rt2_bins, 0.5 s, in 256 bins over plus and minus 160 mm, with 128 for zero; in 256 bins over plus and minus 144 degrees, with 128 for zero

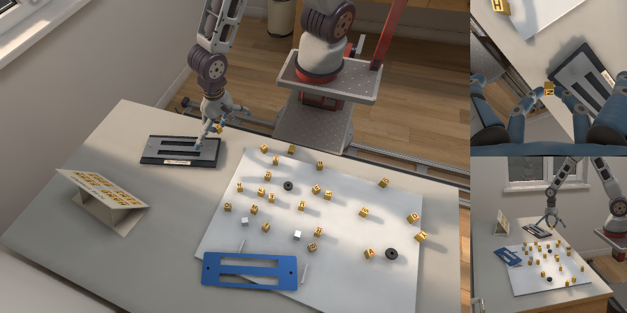R 685 -214 85, -1 1 -100, 88 -47 -1, 126, tips 18 -98 131, 18 104 128, -18 15 150, -18 -15 150. Camera 1184 109 758, -50 -29 -82, -39 92 -8

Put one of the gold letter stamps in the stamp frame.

0 147 105 128 128 128 88 0 128 128 128 128 128 128 128 128 128 128 128 128
